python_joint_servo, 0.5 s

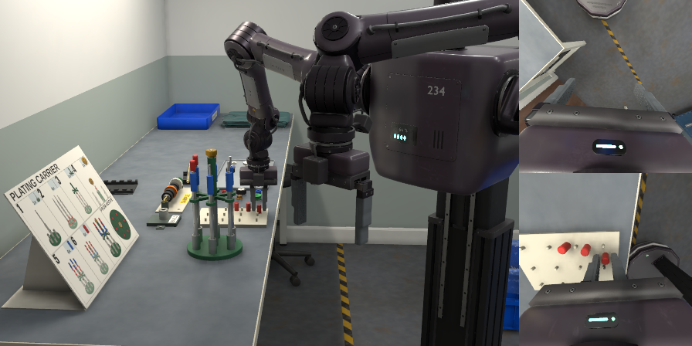R joints 149 69 86 94 37 15 53, -33 -638 34, 0 0 -100, -72 69 0, 21. L joints 129 17 -118 89 -75 37 158, 506 77 315, 0 0 -100, 0 100 0, 110. Torso joints 733. Base. Camera 1198 642 659, -67 -69 -28, -72 70 -1
right.servo_j([2.595, 1.197, 1.498, 1.636, 0.643, 0.264, 0.929])
right.gripper.move(0.021)
left.servo_j([2.252, 0.296, -2.065, 1.562, -1.315, 0.649, 2.758])
left.gripper.move(0.110)
torso.move(0.733)
base.move(0.000, 0.000, 0.000)

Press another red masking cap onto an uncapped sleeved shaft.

right.servo_j([2.595, 1.198, 1.498, 1.632, 0.643, 0.268, 0.931])
right.gripper.move(0.000)
